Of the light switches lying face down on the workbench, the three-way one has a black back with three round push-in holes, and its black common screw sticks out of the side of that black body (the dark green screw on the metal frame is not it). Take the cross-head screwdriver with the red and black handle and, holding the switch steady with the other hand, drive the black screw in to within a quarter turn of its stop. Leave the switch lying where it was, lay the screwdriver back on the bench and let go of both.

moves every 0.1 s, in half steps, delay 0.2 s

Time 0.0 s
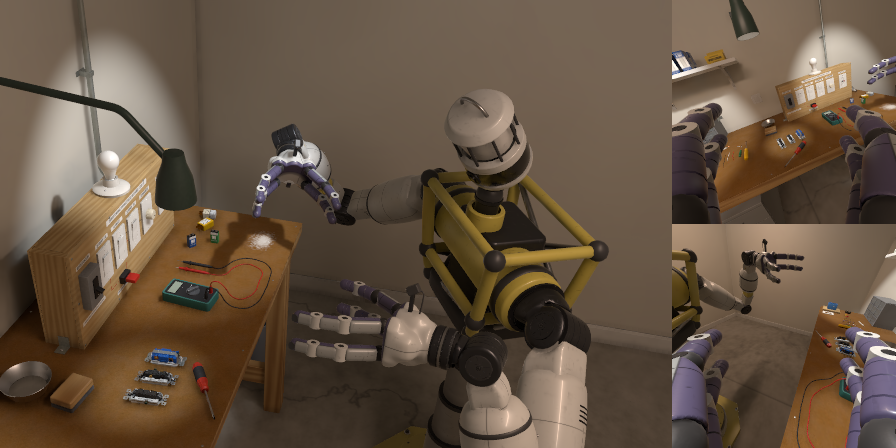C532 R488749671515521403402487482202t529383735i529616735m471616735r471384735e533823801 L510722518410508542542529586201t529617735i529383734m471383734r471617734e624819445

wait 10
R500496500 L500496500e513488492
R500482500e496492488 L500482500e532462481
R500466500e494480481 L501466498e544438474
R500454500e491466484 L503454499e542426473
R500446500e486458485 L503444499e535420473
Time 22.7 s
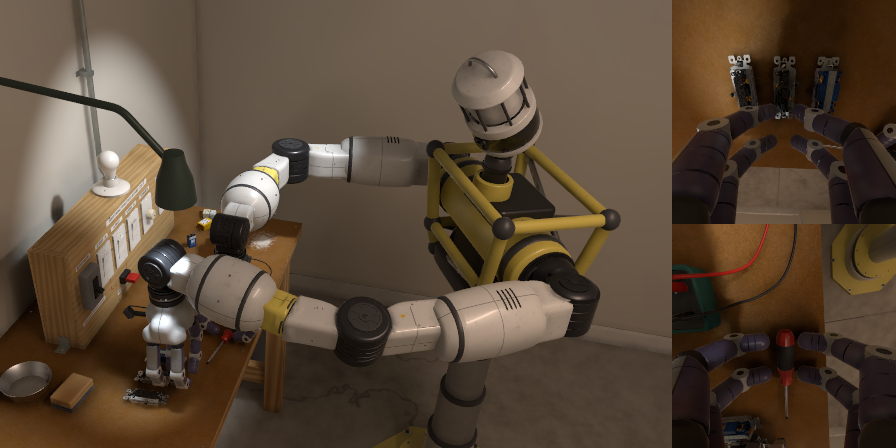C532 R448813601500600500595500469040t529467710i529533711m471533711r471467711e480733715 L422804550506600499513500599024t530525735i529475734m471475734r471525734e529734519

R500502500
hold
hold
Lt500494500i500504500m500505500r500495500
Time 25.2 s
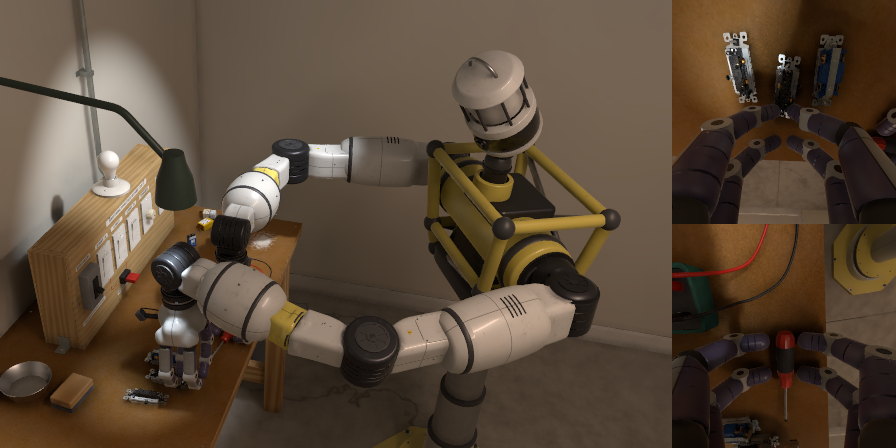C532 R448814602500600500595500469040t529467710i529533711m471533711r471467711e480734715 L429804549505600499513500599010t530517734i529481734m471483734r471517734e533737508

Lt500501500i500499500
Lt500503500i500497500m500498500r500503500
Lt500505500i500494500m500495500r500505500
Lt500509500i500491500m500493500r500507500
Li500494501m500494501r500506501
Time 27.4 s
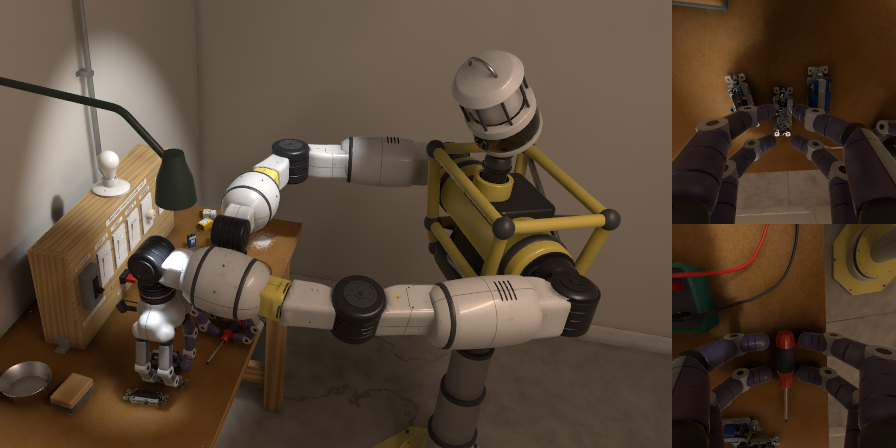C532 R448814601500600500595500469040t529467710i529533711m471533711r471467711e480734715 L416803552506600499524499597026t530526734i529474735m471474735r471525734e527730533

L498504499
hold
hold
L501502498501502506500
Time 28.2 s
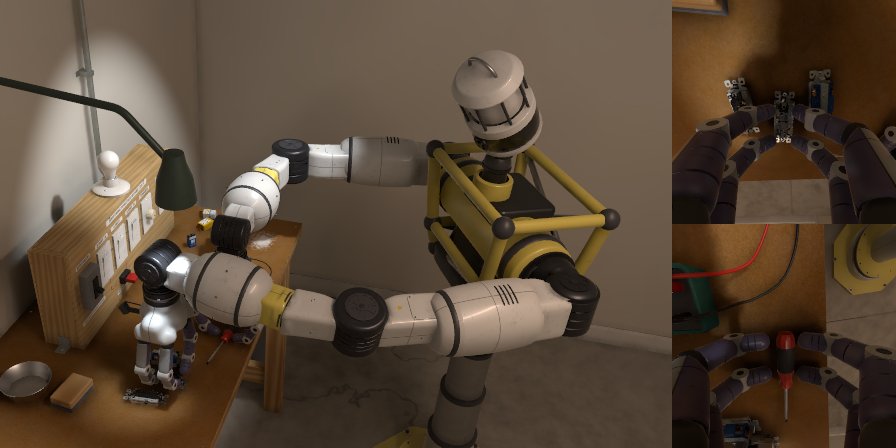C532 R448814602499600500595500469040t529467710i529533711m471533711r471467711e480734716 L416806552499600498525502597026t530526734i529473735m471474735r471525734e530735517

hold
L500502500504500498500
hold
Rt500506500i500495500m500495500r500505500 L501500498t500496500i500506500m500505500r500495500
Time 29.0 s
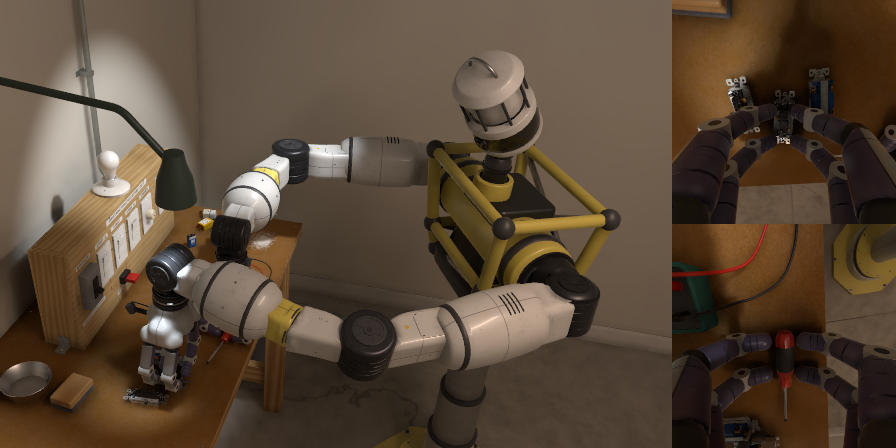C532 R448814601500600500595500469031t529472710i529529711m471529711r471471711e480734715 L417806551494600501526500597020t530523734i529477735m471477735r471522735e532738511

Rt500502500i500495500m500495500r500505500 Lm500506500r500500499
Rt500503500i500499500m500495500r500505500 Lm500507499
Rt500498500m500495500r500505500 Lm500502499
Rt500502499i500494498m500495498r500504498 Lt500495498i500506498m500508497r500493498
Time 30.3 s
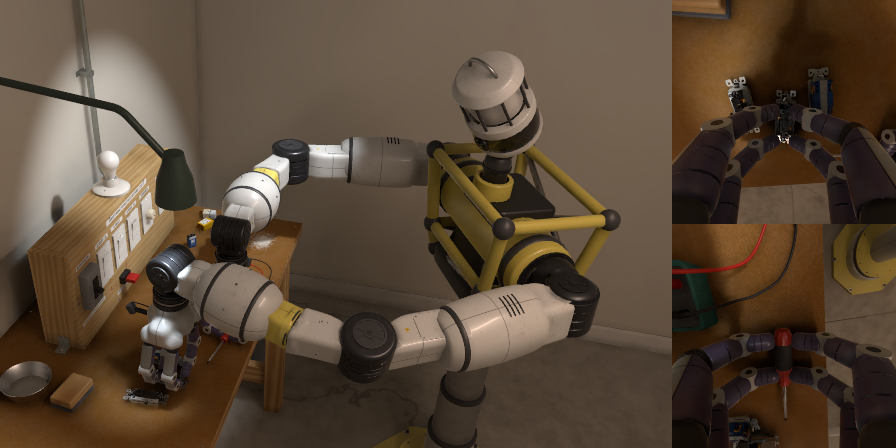C532 R448814601500600500595500469021t530476710i529522710m471519709r471481708e480734715 L417805551494600502526500596013t530520733i529481733m471480735r471521734e532738511

Rr500518491 L496504502497500491500
Rt500513493i500478488 L494504501496500488500t500492497i500513495m500518493r500484494
Rt500514492i500477487m500482490r500519490 L493504503495500487500i500514494m500519492r500483493
L496504502495500489500t499491496i500515494m500520492r500481493
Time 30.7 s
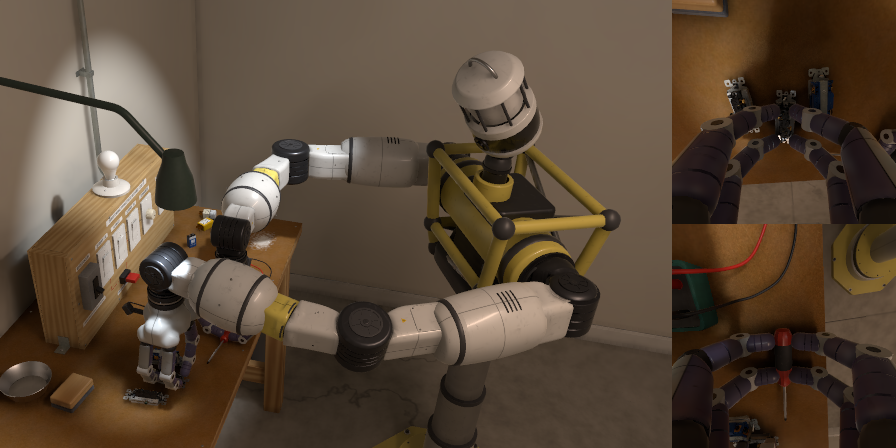C532 R448813601500600500595500469021t530476709i529522710m471519709r471481709e480734714 L416805551501600501527499596013t530520733i529481733m471481735r471521734e529734522

Rm500481489 L499504502
R500500500t500514492i500476486r500520489 L500504500496500499500t499490496i500517493m500522491r500479492
R500498500t500515492i500475486m500480489 Lt500489496i500518493m500523490r500478491
R499496502r500521489 L501500498497500501500t500488495i500519492m500524489r500477490
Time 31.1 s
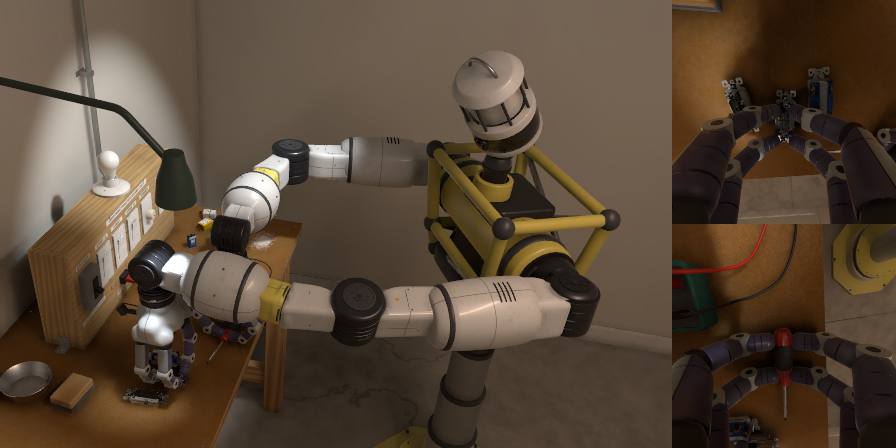C532 R448814601500600500595500469021t530476709i529522710m471519708r471481708e480734715 L416805552506600499526499596012t530520733i529482733m471481735r471521735e527731532

R500490500i500475485m500479488r500521488 L499494497499500502500
R501486498m500480489r500521488 L499486497t499487495i500521491m500526488r500475489
R500474500t500512494i500480490m500485492r500517491 L500474500t499486495i500522490m500527488r500474489
R500466500t500509495i500484492m500488494r500514493 L502464501t499486494i500523489m500528487r500473488
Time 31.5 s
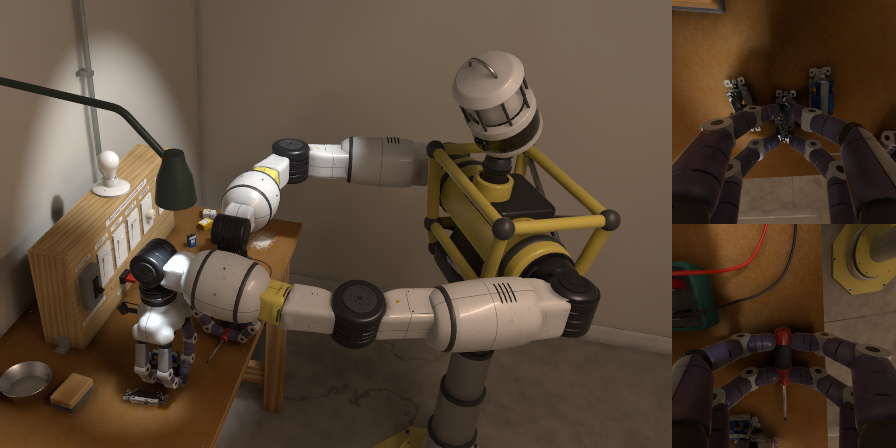C532 R448812601500600500595500469018t530477709i529521708m471518708r471481708e480733715 L416804551505600498526500596012t530519733i529481733m471481735r471521734e527731531

R500464500t500510494i500483491m500487493r500515492 L500462500t500485494i500524489m500529487r500472488
R500468500t500512493i500480489m500484491r500517490 L500466500t500485493i500526488m500530485r500471487
R500474500t500514492i500477487m500481489r500520488 L501474503t500484493m500531485
R500480500t500515492i500476487m500480489r500521488 L502480501t499483493i500528487m500532484r500469486
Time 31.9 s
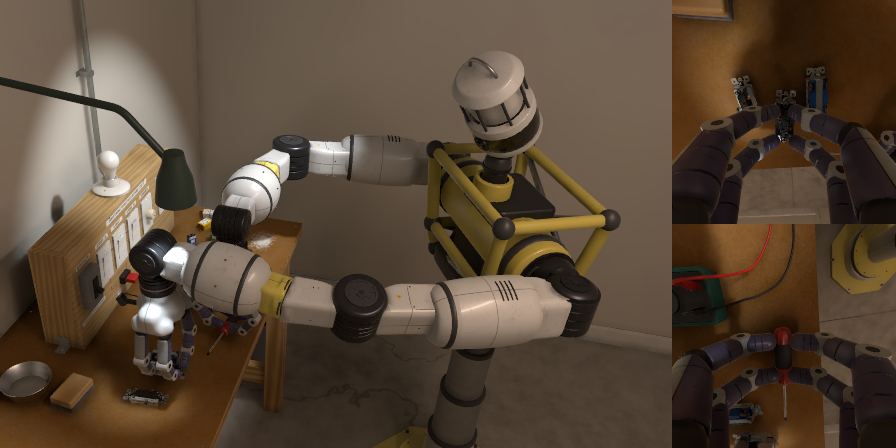C532 R448804601499600500595500469018t530477709i529521709m471518708r471481709e480729715 L416796551505600498527500596012t530519733i529481733m471481735r471521734e527727532

R500488500 L500490500t499483492m500533483r500468485
L498496499t499482492i500530486m500534483r500467485
Li500531485m500535482r500466484
Lt500481491m500536481r500465483
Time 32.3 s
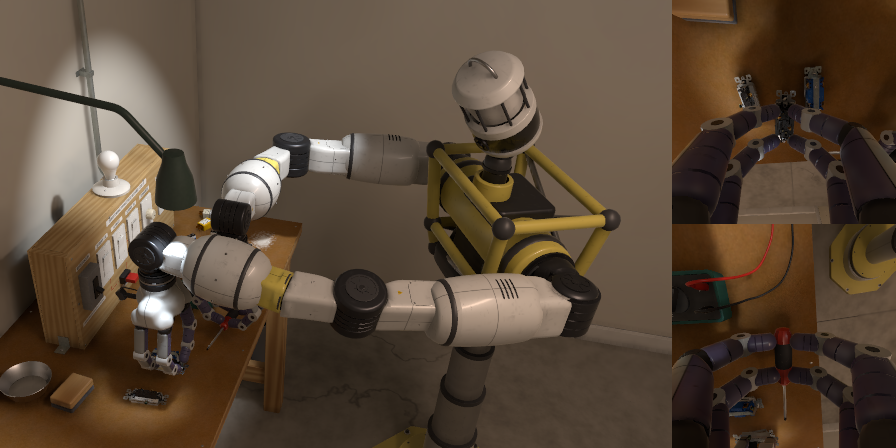C532 R448802601500600500595500469018t530477709i529521709m471518708r471481709e480728715 L416794551505600498526500596011t530518733i529481734m471481735r471521734e527725533

R500496500 L500498500t500480491i500533484m500537481
R500488500 L500488500i500534483m500538480r500464482
R500478500501502498500 L500478500500498500500t499479490m500539479r500463481
R501464503506504495500 L503466499504490505500t499478490i500536482m500540479r500462481
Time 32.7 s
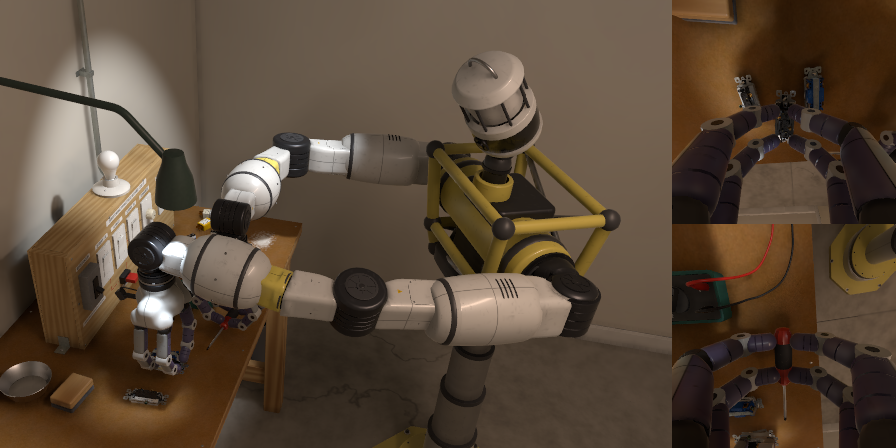C532 R448801601500600500595500469018t530477709i529521709m471518708r471481709e480727714 L416793551505600498526500596011t530518732i529481734m471481735r471521734e527724533

R502452508512504489500 L506458502508478513500i500536481m500541478r500461480
R509446518516506487500e506456463 L510458500516468518500t500477489i500537480m500542477r500460479
R515440532520508485500e510436471 L514462505524462519500
R517436543520510485500e513414477 L518460510530458520500
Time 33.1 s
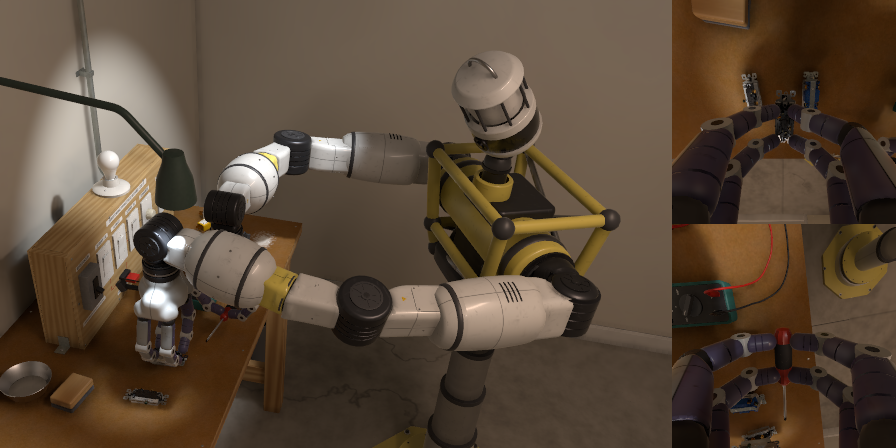C532 R449791603507600506594496466018t530477709i529521709m471518708r471481709e481721709 L416785552496600503512498599011t530518732i529481734m471481735r471521734e530725517

R521428551519510486500e518392491 L525454517536450522500
R527424560520510489500e525382503 L533452520544444520500
R530418569518510488500e531380511 L536450525554442520500e568580387
R531414575517512490500e536382522 L540448530560442519500e574592395
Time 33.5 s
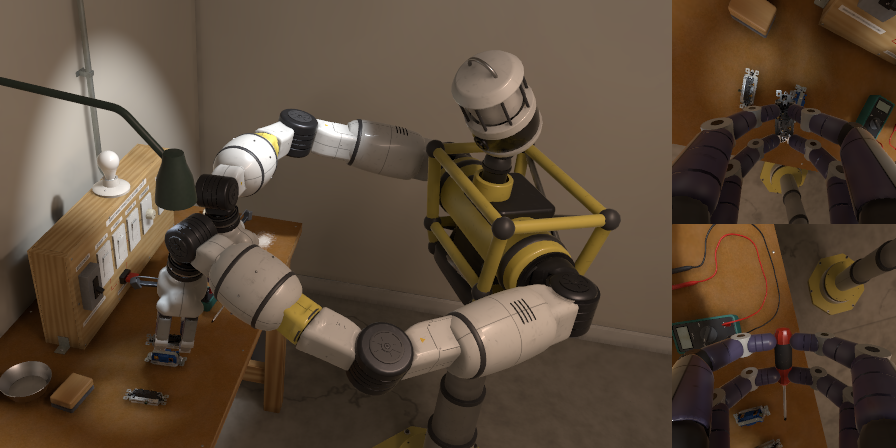C532 R455777615517597518590492458018t530477709i529521709m471518708r471481709e485700709 L420775557474595519477475594011t530518732i529481734m471481735r471521734e541734490

R532414573514512490500e530410530 L541452533565444515500
R536416575513510492500 L542452538568448510500
R536420575513510495500 L541456540572454508500
R539422575513510495500 L542456541575460508500
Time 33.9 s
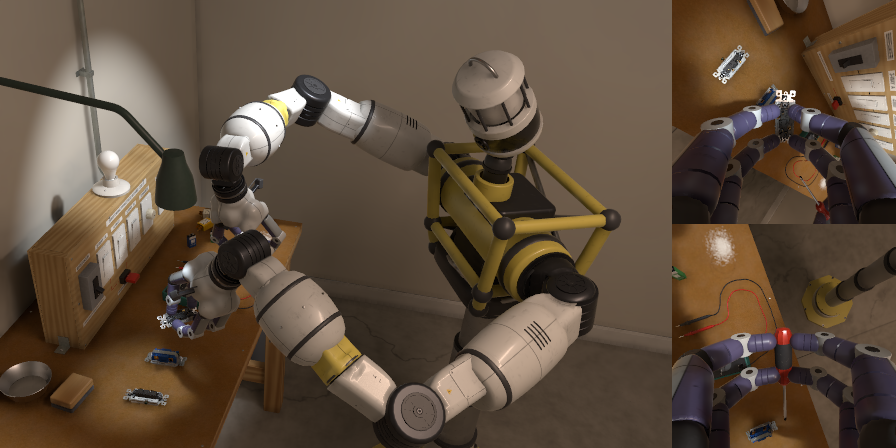C532 R463758631523594525586492450018t530477709i529521709m471518708r471481709e491679718 L428762565448576540447435555011t530518732i529481734m471481735r471521734e557753470

R543418575513512495500 L547454544579462505500
R544420574512512496500 L546452546578468503500
R546424570511510498500 L542456548579476501500
R550428565512510501500 L542460548578480503500
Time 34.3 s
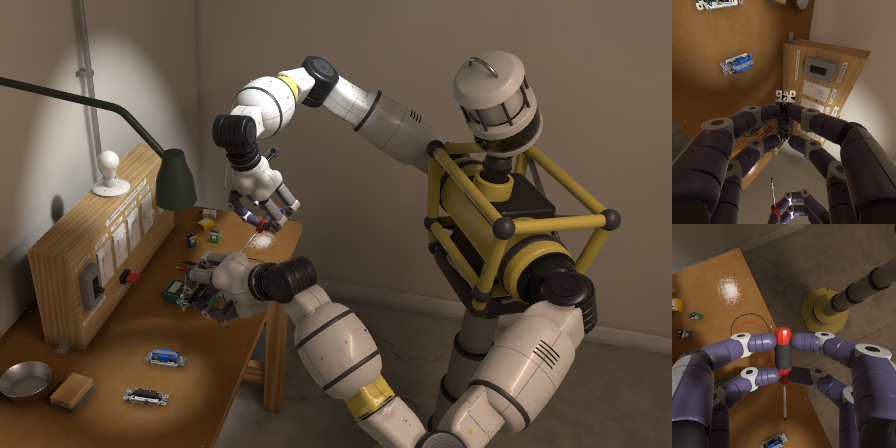C532 R472741647525592529581496442018t530477709i529521709m471518708r471481709e496669732 L437751575430546555442419495011t530518732i529481734m471481735r471521734e571774464

R555430557511510505500e538448543 L543460547577484501500e552622533
R559434548509508511500 L541458547574490502500e545620550
R564440534509506518500 L539456549575496500500e541630579
R563456511505500528500 L541456550575500500500e539640609
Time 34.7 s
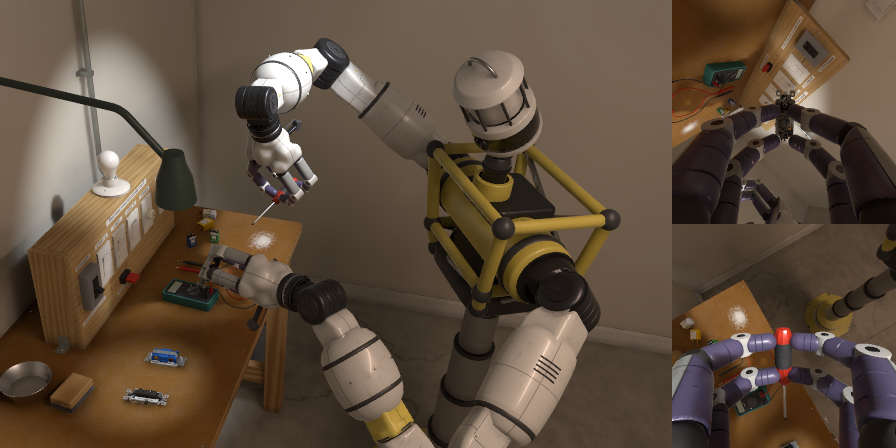C532 R484726660521592532577505436018t530477709i529521709m471518708r471481709e505658744 L445740585423514562445437445011t530518732i529481734m471481735r471521734e581800471

R558472489501494534500 L541454550577502501500e541630620
R548484472496488538500e569426506 L544452552577506501500e540622634
R529492464490486539500e570428504 L541450550569508501500e535608647
R509498465488486535500e548456511 L532460539554508503500e527586642
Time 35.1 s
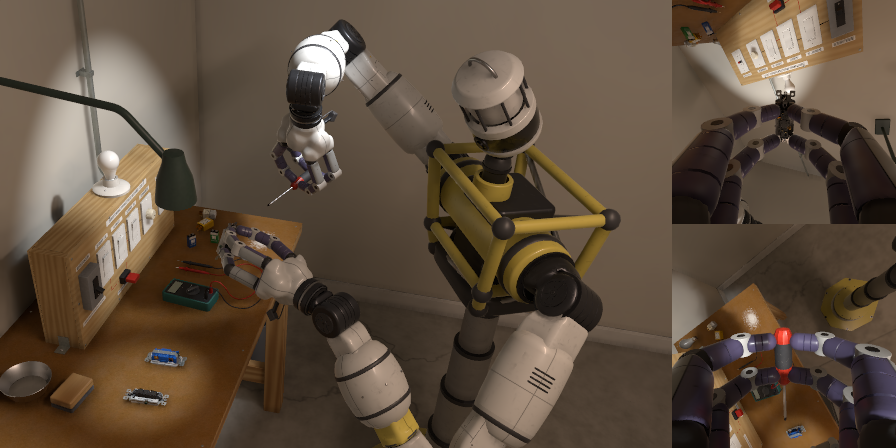C532 R495720659495594533575525439018t530477709i529521709m471518708r471481709e518644748 L454728596424481562442477422011t530517732i529481734m471481735r471521734e588826495

R493500468487488530500 L520470528537506503500
R480502465490492515500 L510486514521504502500
R473498458494498505500
R466500455497500501500 L498502499
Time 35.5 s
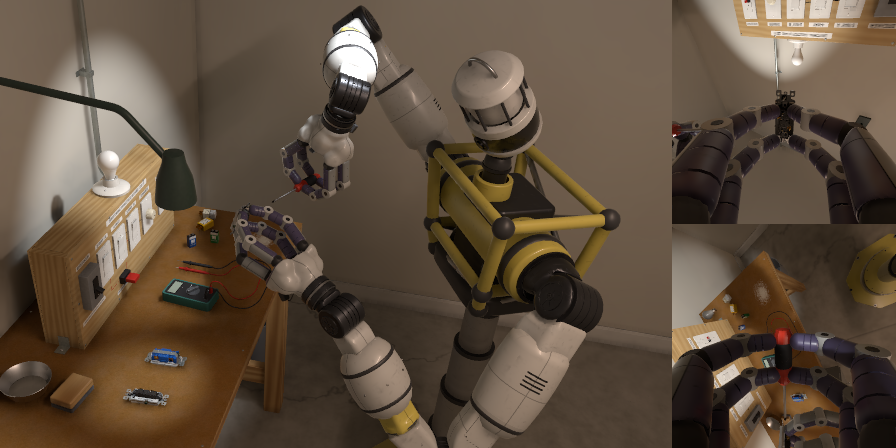C532 R494719651471592525573538443018t530477709i529521709m471518708r471481709e525637747 L460721602427464558438499422011t530517732i529481734m471481735r471521734e592838516

R466502457
R470500462 L501498503
R475500466
R479500474
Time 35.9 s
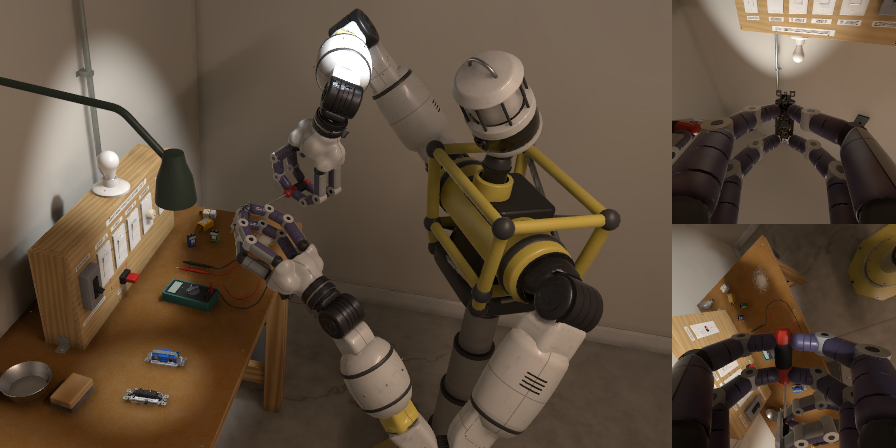C532 R487719642472593525573538443018t530477709i529521709m471518708r471481709e522638738 L459721602427463558438500422011t530517732i529481734m471481735r471521734e592838517

R485500483
R494500491
hold
hold
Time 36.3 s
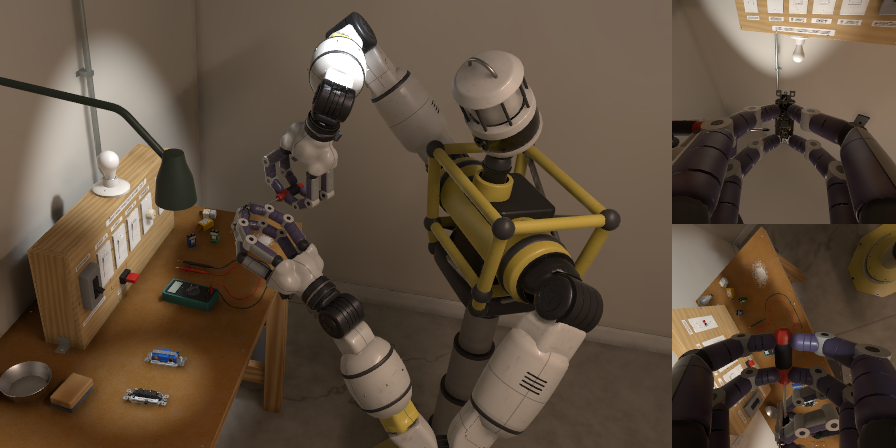C532 R483719637471593525573538443018t530477709i529521709m471518708r471481709e520639734 L460721602427463558438500422011t530517732i529481734m471481735r471521734e593838517

hold
R496500492503500507500
R495500487510500514500
R499500487517500521500
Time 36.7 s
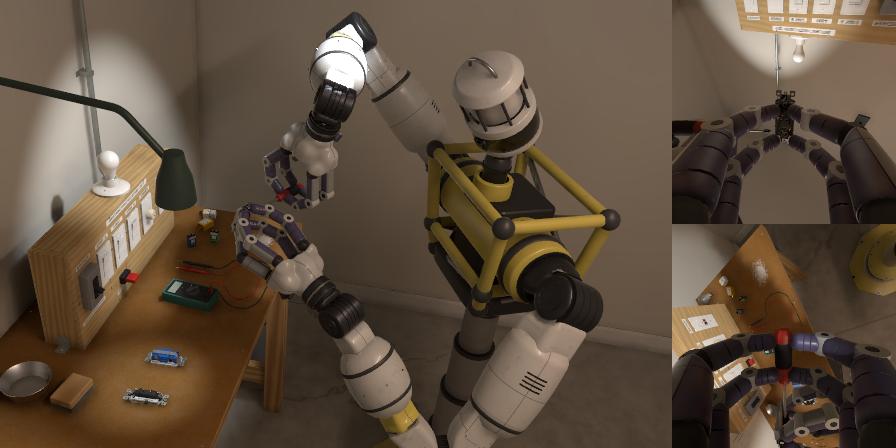C532 R483719637469592525572540443018t530477709i529521709m471518708r471481709e521638733 L460721602427463558438500422011t530517732i529481734m471481735r471521734e592838517

R503500492521500529500 L501500498
R504502498529500539500
R504502498533500544500e560458398
R505504493531500540500e570458398
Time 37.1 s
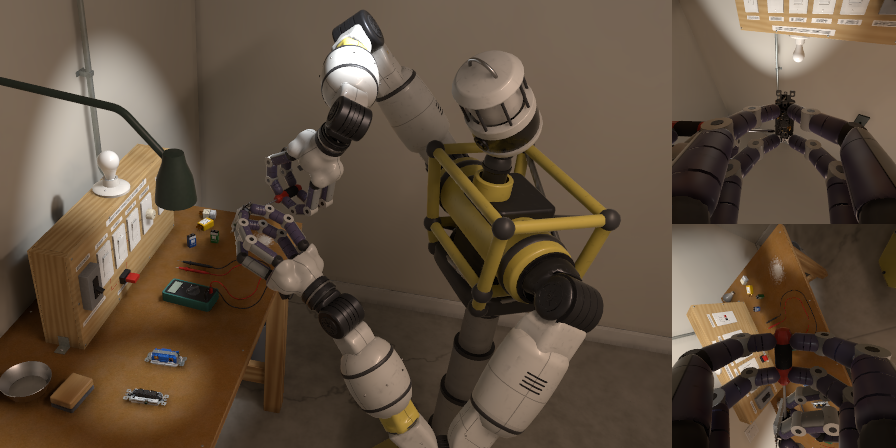C532 R482719636452579539562562451018t530477709i529521709m471518708r471481709e527632719 L460721602427463558438500422011t530517732i529481734m471481735r471521734e593838516

R504502498525500534500t500515490i500476486m500481489e583458404
R502502501520500528500
R503500499514498519500e541486451
R500500500506498509500
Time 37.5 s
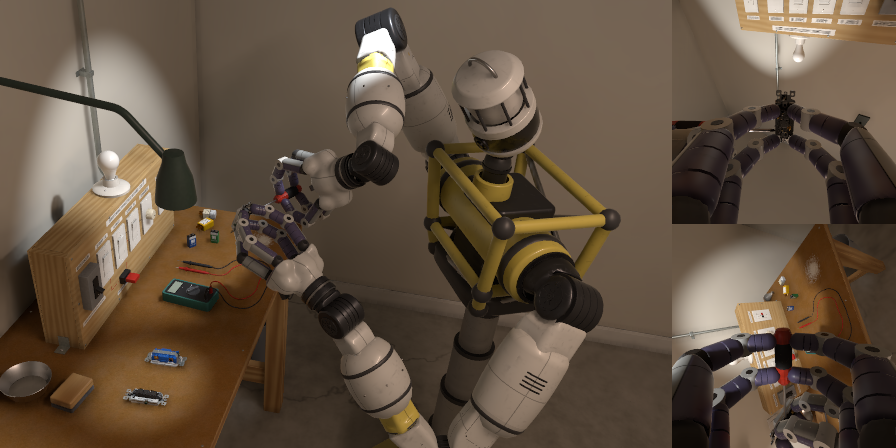C532 R481718636434554553542584465018t530477709i529521709m471518708r471481709e542624699 L460721602427463558438500422011t530517732i529481734m471481735r471521734e593838516

hold
hold
hold
R499502497
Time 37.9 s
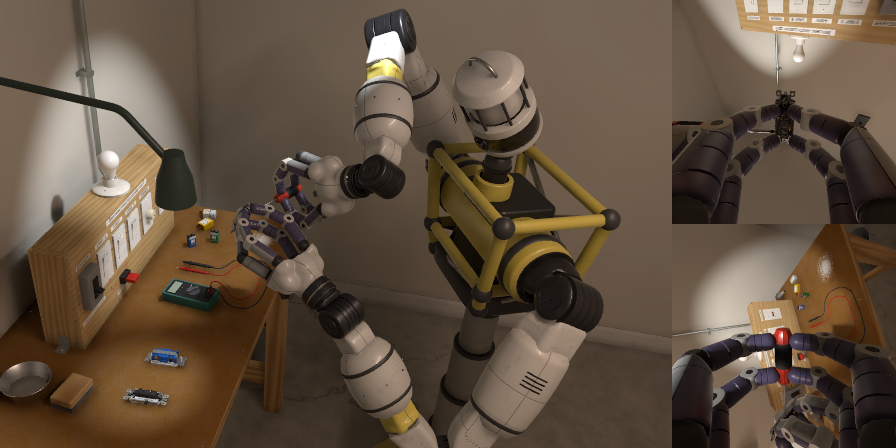C532 R481718636432550554538587468018t530477709i529521709m471518708r471481709e545623696 L460721602427463558438500422011t530517732i529481734m471481735r471521734e593838516

R499504494
R497504493
R495502494
R495500494
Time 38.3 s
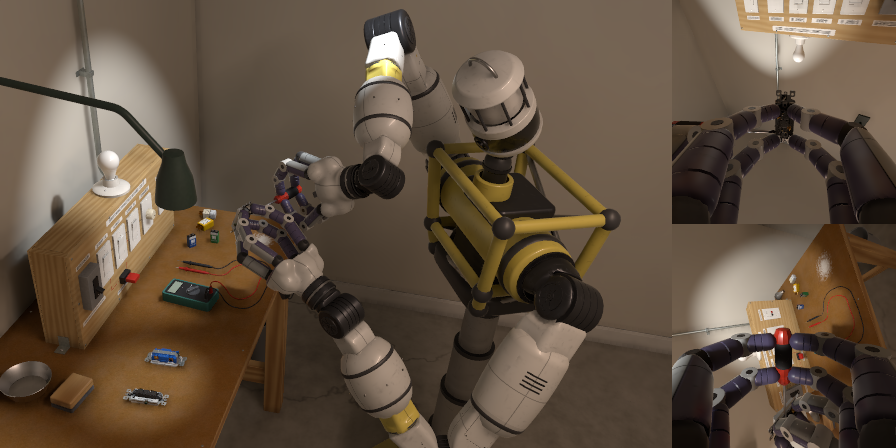C532 R481719635432550554539587468018t530477709i529521709m471518708r471481709e544624696 L460721602427463558438500422011t530517732i529481734m471481735r471521734e593838517

R496498495
R496498495
hold
R498500496
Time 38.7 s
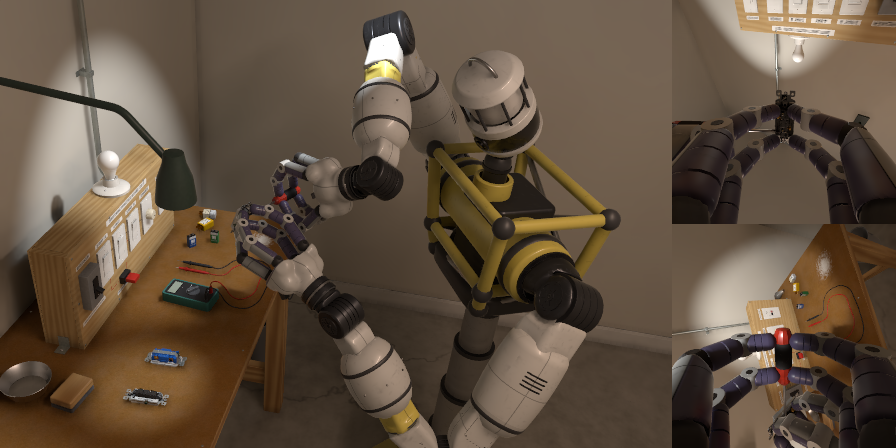C532 R480719635432550554539587468018t530477709i529521709m471518708r471481709e544624695 L459721601427463557438500421011t530518732i529481734m471481735r471521734e593838517

hold
R499498497496500495500
R499498497492500490500
R497498498489500485500
R497498498486500481500
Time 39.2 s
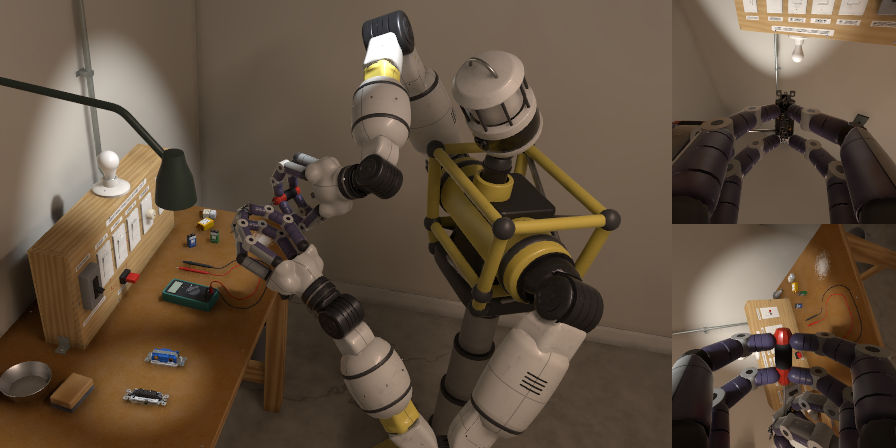C532 R480719634434554552542584466018t530477709i529521709m471518709r471481709e543624697 L459721601427463557438500421011t530518732i529481734m471481735r471521734e593838517

R496496499481500475500
R496496499479500471500
R494496501477500470500
R496496499475500469500
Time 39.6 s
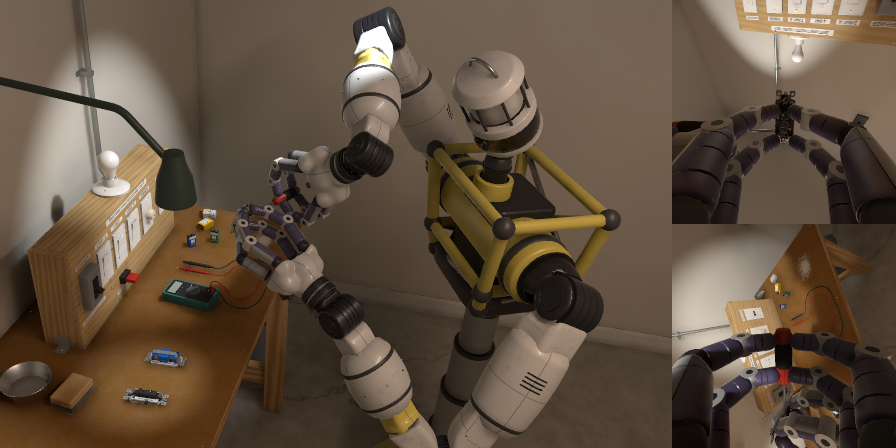C532 R481719634445571544555571456018t530477709i529521709m471518709r471481709e536626710 L459721601427463557438500421011t530518732i529481734m471481735r471521734e593838517

R496496499475500469500
R494498501475500469500
R496498499477500470500
R496498499477500470500
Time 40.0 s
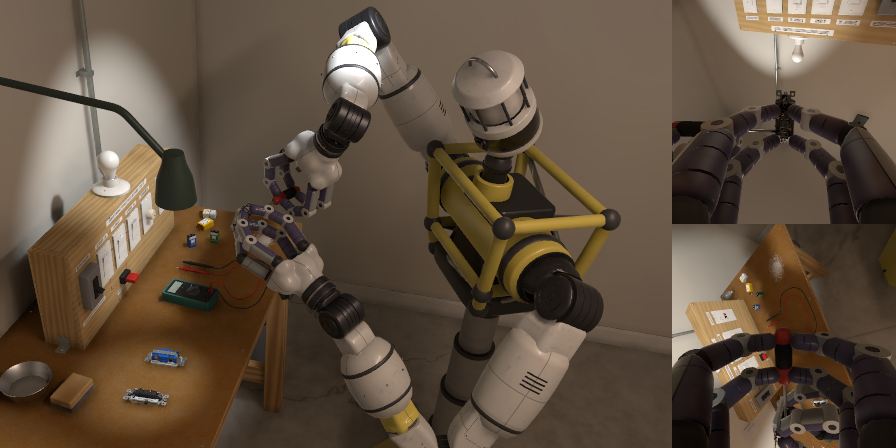C532 R481720634463588530569548446018t530477709i529521709m471518709r471481709e527632725 L459721601427463557438500421011t530518732i529481734m471481735r471521734e593838517

R496498499475500469500
R494498501477500467500
R494498501477500467500
R494500501477500470500
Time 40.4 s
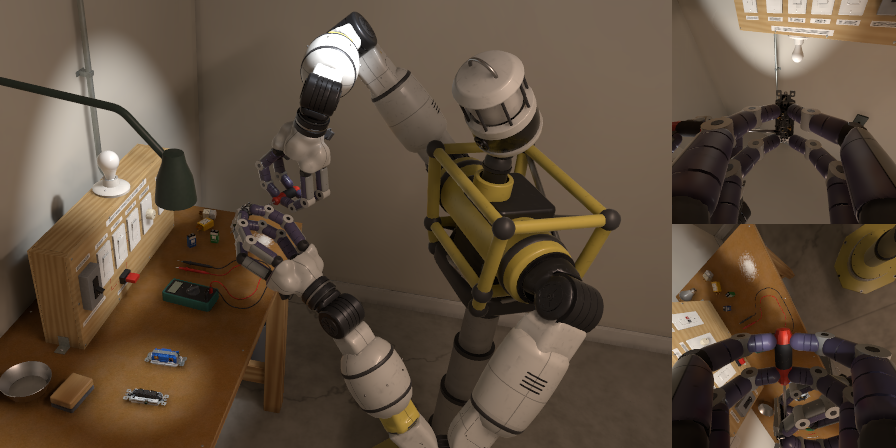C532 R481720634484598513578520440018t530477709i529521709m471518709r471481709e518641738 L459721601427463557438500421011t530518732i529481734m471481735r471521734e593838517

R496500499475500469500e468546546
R494500501477500467500
R494500501477500467500
R494500501477500467500
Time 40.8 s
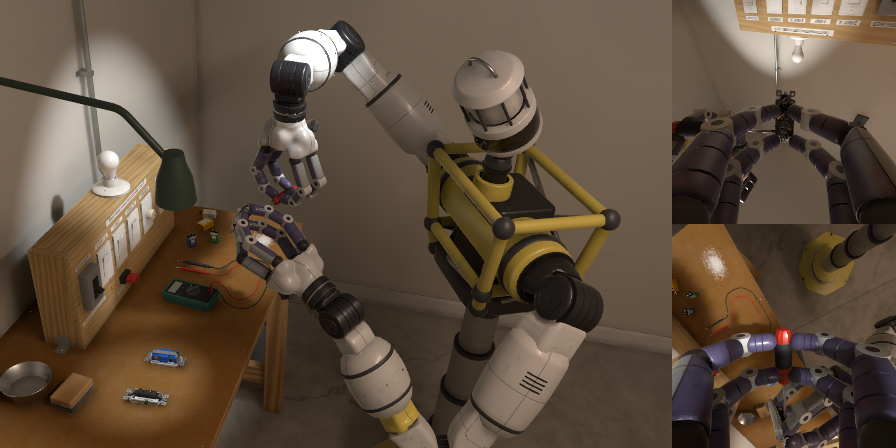C532 R482720633507600496579492439018t530477709i529521709m471518709r471481709e511651748 L459721601427463557438500421011t530518732i529481734m471481735r471521734e593838517

R494500501475500469500
R496502499477500470500
R496502499478500468500
R496502499477502467500
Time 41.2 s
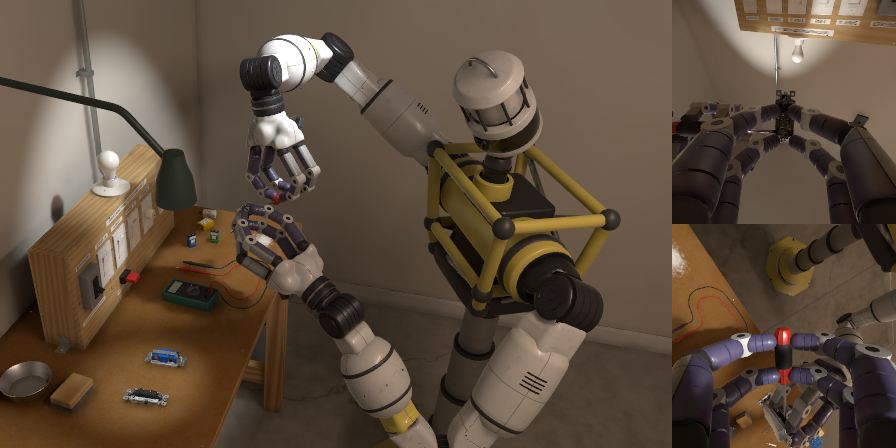C532 R482719633529593479575464444018t530477709i529521709m471518709r471481709e504664756 L459721601427463557438500421011t530518732i529481734m471481735r471521734e593838517

R494502501477500467500
R494502501477500467500
R496502499477500467500
R496504499477500467500
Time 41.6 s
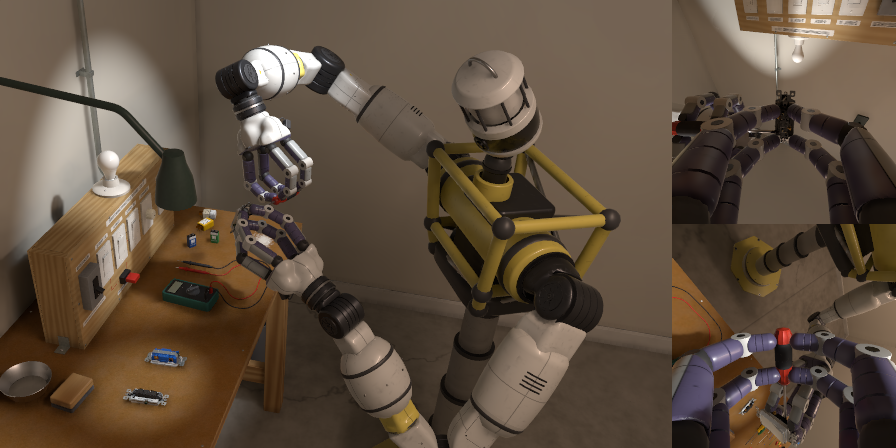C532 R483719633549579464563439452018t530477709i529521709m471518709r471481709e499677762 L459721601427463557438500421011t530518732i529481734m471481735r471521734e593838517

R496502499477500467500
R496502499477500467500
R496504499476500464500
R497504498475500466500
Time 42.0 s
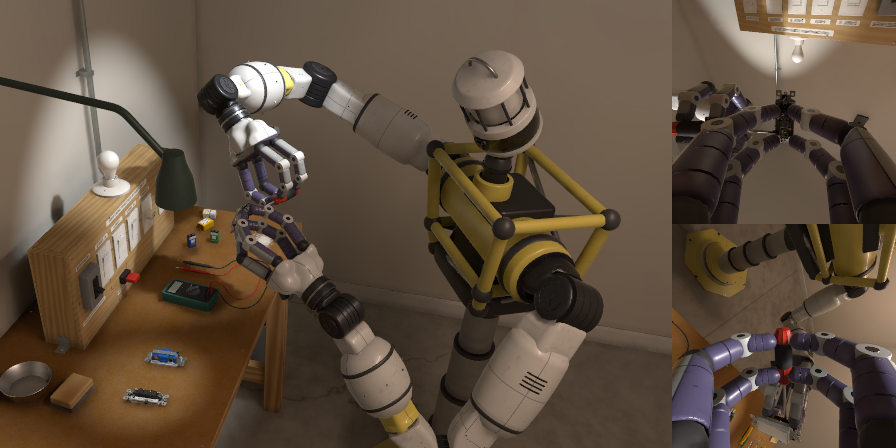C532 R483719632565559453548419465018t530477709i529521709m471518709r471481709e494691767 L459721601427463557438500421011t530518732i529481734m471481735r471521734e593838517

R496504499477500467500e487566513
R498504499477500467500
R498502499477500467500
R497504498478500465500
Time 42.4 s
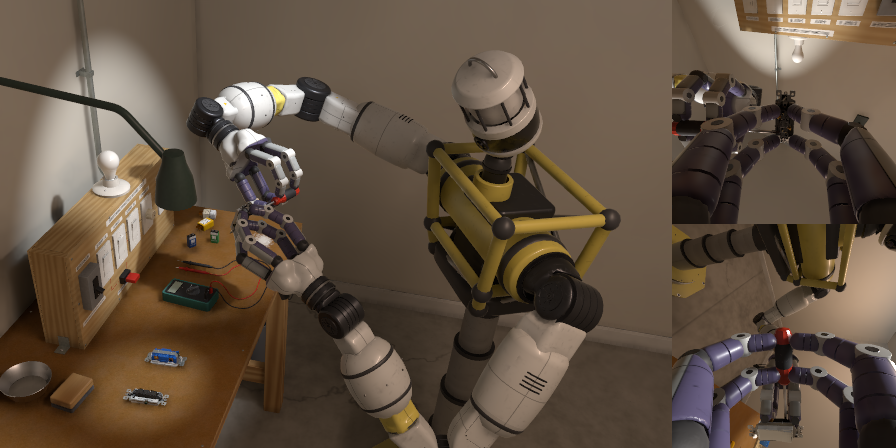C532 R483718632576533445527406481018t530477709i529521709m471518709r471481709e492705770 L459721601427463557438500421011t530518732i529481734m471481735r471521734e593838517

R497504498476500464500
R498504499475498466500
R498504499477498467500
R498504496477500467500
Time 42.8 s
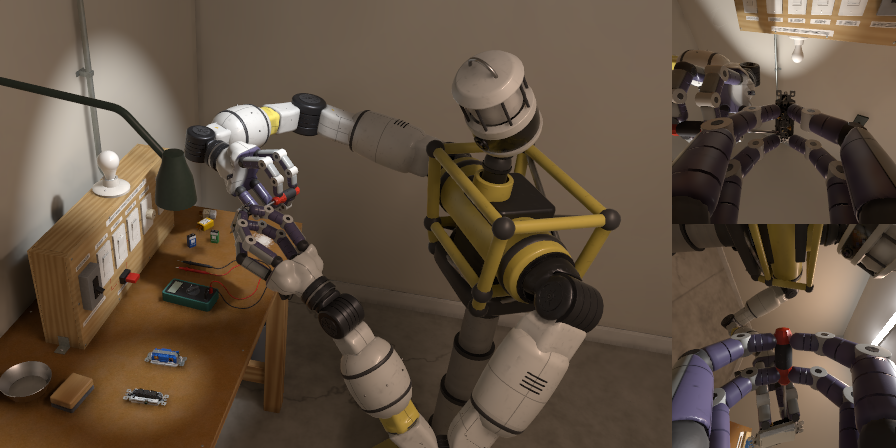C532 R483718632581505442505400498018t530477709i529521709m471518709r471481709e490721772 L459721601427463558438500421011t530518732i529481734m471481735r471521734e593838517

R499504497475500466500
R498504499476498464500e501568498
R498504496477498467500
R501504496477500467500
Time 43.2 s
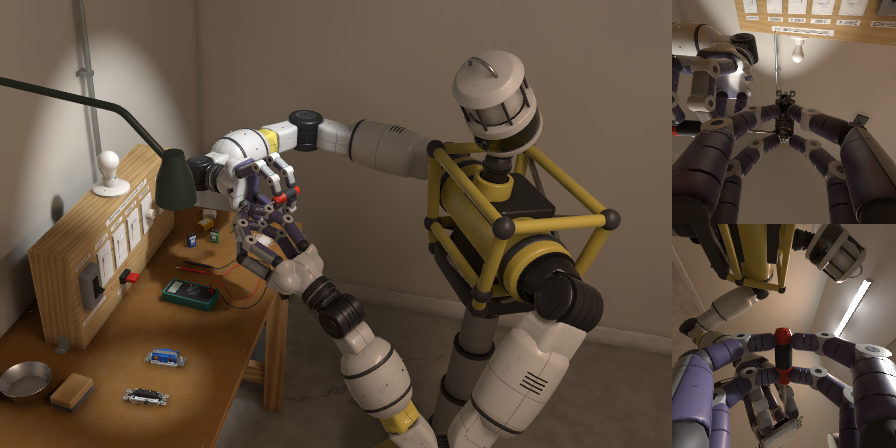C532 R483717632579476444481403515018t530477709i529521709m471518709r471481709e490735772 L459721601427463558438500421011t530518732i529481734m471481735r471521734e593838517

R501504496479500471500
R498504499483498476500
R498502496488498482500
R499502497492500487500
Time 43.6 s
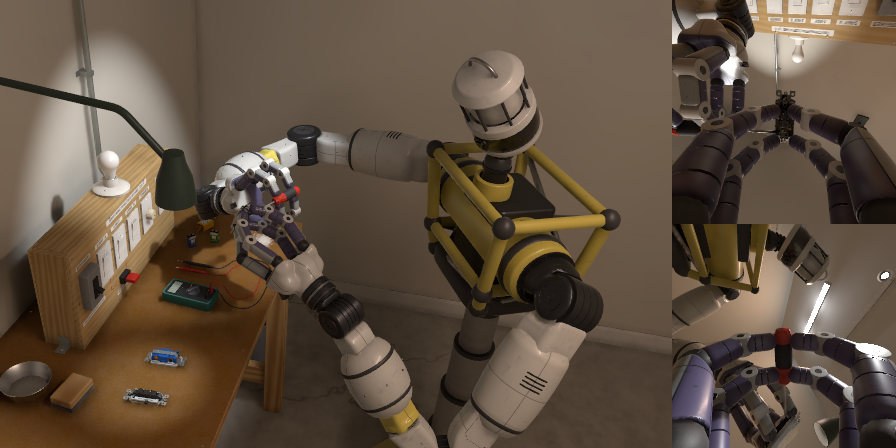C532 R483717632572453450463412529018t530477709i529521709m471518709r471481709e490748771 L459721601427463557438500421011t530518732i529481734m471481735r471521734e593838517

R501500498496500492500
R498500499
hold
hold
